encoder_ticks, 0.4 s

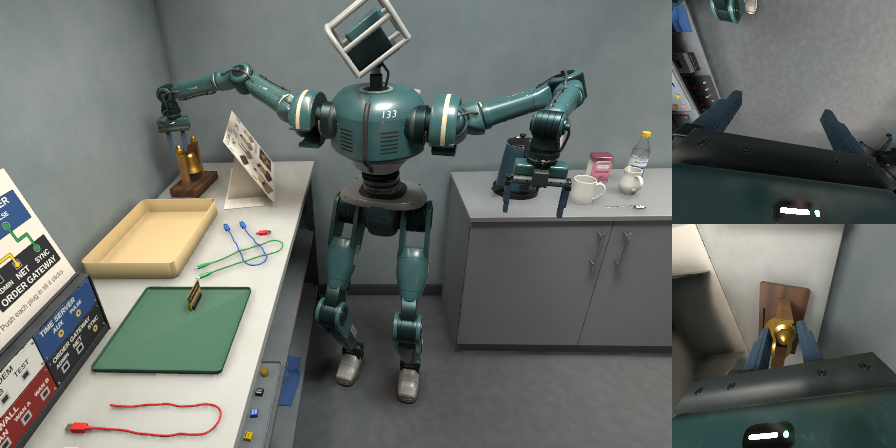R joints 51 123 -91 51 -52 78 -107, -12 -792 196, 1 -1 -100, 51 -86 1, 35. L joints 34 113 -30 119 110 -86 16, 295 454 237, 0 0 -100, 0 100 0, 110. Torso joints 381. Base. Camera 1346 329 750, -82 -30 -49, -32 95 -4
2634,3449,1018,2627,1457,2939,835,35,2437,3335,1706,3401,3295,1067,2228,110,381,0,0,2048

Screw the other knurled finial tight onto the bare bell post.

2678,3448,1034,2627,1398,2960,418,21,2436,3335,1706,3401,3295,1067,2228,110,381,0,0,2048
